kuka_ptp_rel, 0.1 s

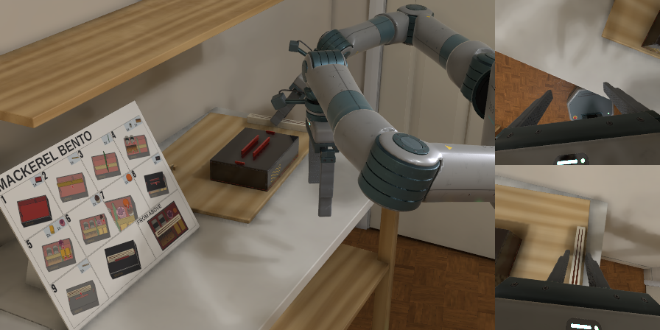R joints 104 85 -101 130 -120 82 74, 533 -513 41, 50 -26 -83, -45 -89 0, 38. L joints 105 28 -85 111 -73 97 -95, 516 83 124, 0 0 -100, 0 -100 0, 128. Torso joints 519. Base. Camera 755 1481 880, -6 -90 -44, -100 7 0

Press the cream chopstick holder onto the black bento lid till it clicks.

R: GRIP(0.2)
